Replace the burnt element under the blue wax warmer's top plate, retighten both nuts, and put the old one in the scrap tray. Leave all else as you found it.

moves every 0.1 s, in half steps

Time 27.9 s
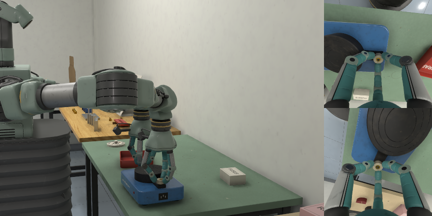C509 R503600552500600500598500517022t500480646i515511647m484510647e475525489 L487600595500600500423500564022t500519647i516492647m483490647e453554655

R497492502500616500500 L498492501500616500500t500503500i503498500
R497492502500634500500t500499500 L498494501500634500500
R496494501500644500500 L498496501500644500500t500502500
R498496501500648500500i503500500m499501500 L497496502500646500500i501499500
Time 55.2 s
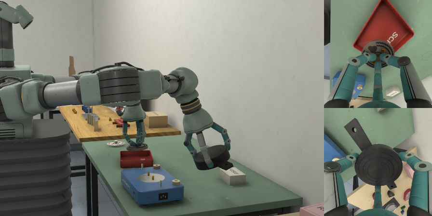C509 R540583552538593505572474435100t500444647i551529647m449529647e477523492 L479597651507600499527499596010t500514646i511493646m490494647e427542704

Ri462477491m539481492 L491516543503502515500i485508491
L493508525
L495502511501500504500
hold
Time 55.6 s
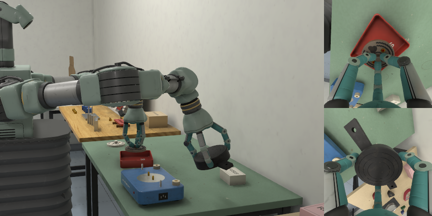C509 R540583552538592505572474435100t500444647i551529647m449529647e477523492 L478600657500600500528500596010t500514646i511493646m490494647e426542705

hold
hold
L497508500
L497524500
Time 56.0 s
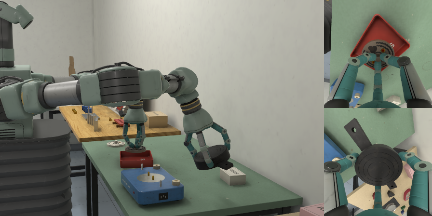C509 R540583552538592505572474435100t500444647i551529646m449529647e477523492 L478601657500600500528500596010t500514646i511493646m490494647e426542705

L497544500
L498554501
L498552501
L498542501
